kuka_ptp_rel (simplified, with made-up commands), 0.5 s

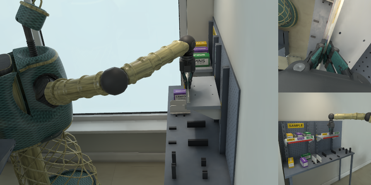R joints 133 58 51 91 111 89 -35, 753 -479 1104, 0 1 -100, 87 -50 0, 3. Torso joints 590. Base. Camera -29 -1779 1898, 32 82 -48, 91 -40 -9

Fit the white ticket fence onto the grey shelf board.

PTP_REL {A1 -0.46, A2 -0.02, A3 -0.30, A4 0.42, A5 -0.23, A6 -0.37, A7 0.30}
GRIP(0.4)
